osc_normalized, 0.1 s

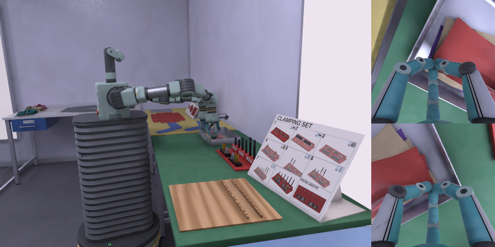R 606 -230 51, 2 -15 -99, -94 -34 3, 0, tips 0 -12 145, 6 3 142, -5 3 142. L 657 -9 45, 21 12 -97, 77 -64 9, 1, tips 0 10 145, 7 -2 144, -7 -4 144. Base. Camera -124 -1737 486, 33 92 -20, 94 -34 -3

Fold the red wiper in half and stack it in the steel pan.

[0.015, -0.004, -0.002, -0.010, -0.086, 0.000, 1.00, 0.000, 0.000, 0.000, 0.000, 0.000, 0.000, 0.000, 0.000, 0.000, 0.004, 0.000, 0.002, -0.008, -0.021, -0.001, 1.00, 0.000, 0.000, 0.000, 0.000, 0.000, 0.000, 0.000, 0.000, 0.000, 0.000, 0.000, 0.000]
